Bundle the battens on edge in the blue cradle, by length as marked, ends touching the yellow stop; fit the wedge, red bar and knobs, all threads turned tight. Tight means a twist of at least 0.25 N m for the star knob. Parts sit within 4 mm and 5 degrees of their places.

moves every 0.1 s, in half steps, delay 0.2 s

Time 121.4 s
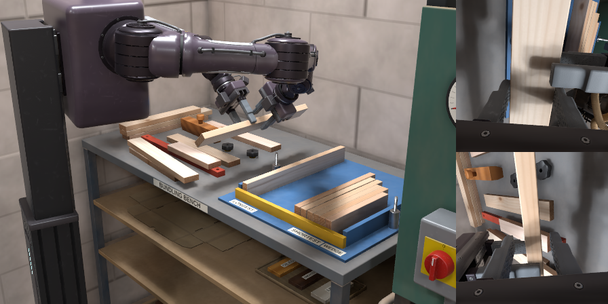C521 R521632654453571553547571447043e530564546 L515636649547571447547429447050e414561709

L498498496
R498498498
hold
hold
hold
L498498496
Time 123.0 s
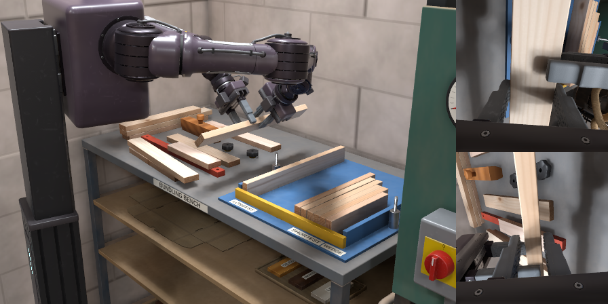C521 R522633654453571553547571447019e530564546 L514636649547571447547429447050e414561709

hold
R496498498502500500494 L498500496500502500523
hold
L500500496500500500500
R498496500500500500500 L500498496
hold
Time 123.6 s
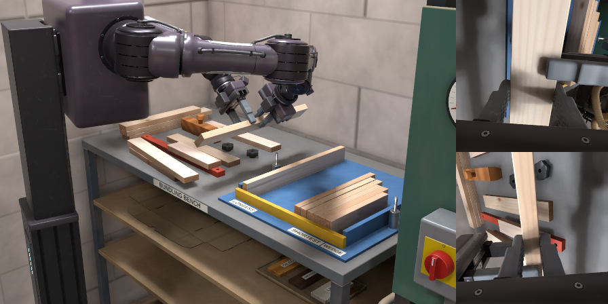C521 R522633654453571553547571447019e530565545 L514636649547571447547429447050e414561709

R498498498
R498498496
hold
L492492503
L484478514
R507498491496500498500 L473466521502494502500
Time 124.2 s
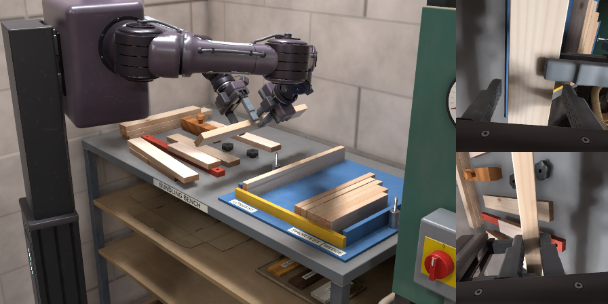C521 R522633654454571553547570447019e530565546 L514636649547571447547429447073e413561709

R524502483491500491500 L463464526507484507500
R548508471484500484500 L462478516511474509500e466482502
R569514459474500477500 L470500499513466513500e492486501
R582520451469500474500 L475516487514460518487
R588528449467500472500 L475522485514458522500
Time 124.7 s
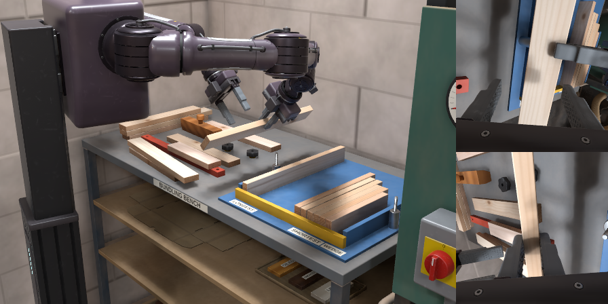C521 R529634650460580545553560440019e529558550 L506629654550576458558435451073e404557709

R586534451469500472500 L475520485512458521500
R578534454471500473500 L474520485510458521500
R561530461476500477500 L470518485508458521500
R542524470484500484500 L470518483506458523500
R522516480489500491500 L470518481504458523500
